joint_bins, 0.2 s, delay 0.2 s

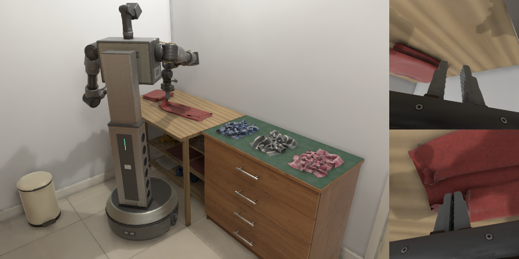R joints 74 14 -100 88 -71 -19 10, 508 -90 863, 9 5 -99, -46 -88 -9, 3. L joints 3 19 -26 123 -7 -86 39, 479 204 897, 59 1 -81, -1 100 0, 22. Torso joints 831. Base. Camera -1811 -829 1670, 89 20 -41, 21 -98 -2

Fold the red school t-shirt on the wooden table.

133 144 130 154 128 122 138 3 128 129 126 127 128 129 130 50 129 128 128 128
